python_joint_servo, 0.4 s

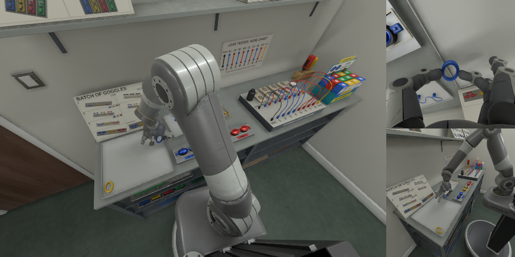R joints -30 25 -1 116 -19 35 -46, 528 227 895, 18 -1 -98, 28 96 4, 34, tips 0 -30 158, 30 96 176, 0 27 160, -30 97 176. Torso joints 729. Base. Camera 14 139 1592, 61 -15 -78, -24 -97 0
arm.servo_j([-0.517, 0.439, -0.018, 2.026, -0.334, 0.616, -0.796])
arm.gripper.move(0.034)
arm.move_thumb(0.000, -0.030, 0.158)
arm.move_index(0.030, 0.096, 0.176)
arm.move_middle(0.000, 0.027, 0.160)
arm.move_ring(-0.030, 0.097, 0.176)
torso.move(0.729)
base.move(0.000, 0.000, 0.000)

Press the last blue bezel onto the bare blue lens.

arm.servo_j([-0.606, 0.383, -0.133, 2.128, -0.341, 0.615, -0.504])
arm.gripper.move(0.019)
arm.move_thumb(0.000, -0.025, 0.156)
arm.move_middle(0.000, 0.019, 0.157)
